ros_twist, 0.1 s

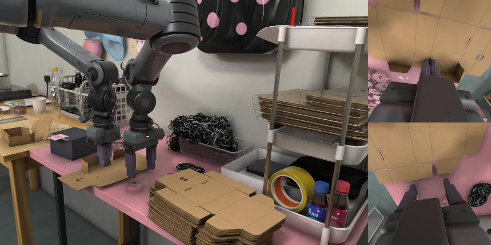R 485 -113 30, 0 0 -100, 100 4 0, 70. L 463 41 13, -1 0 -100, -100 1 1, 6. Base. Camera -92 -762 415, 74 62 -27, 65 -76 3

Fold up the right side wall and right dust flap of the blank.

right_twist: {linear: {x: -0.002, y: 0.007, z: -0.067}, angular: {x: 0.00, y: 0.00, z: 0.07}}
right_gripper: {position: 0.070}
left_twist: {linear: {x: 0.000, y: 0.000, z: 0.000}, angular: {x: 0.00, y: 0.00, z: 0.00}}
left_gripper: {position: 0.006}
cmd_vel: {linear: {x: 0.000, y: 0.000}, angular: {z: 0.00}}
